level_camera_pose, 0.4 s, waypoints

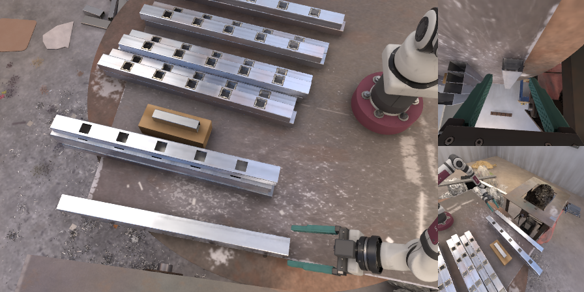R 143 767 90, -81 56 16, -19 1 -98, 64. Camera 815, -3 92 40, 100 3 0
R536692273419556516481501402064

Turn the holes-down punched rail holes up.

R530700274419556516481501402056
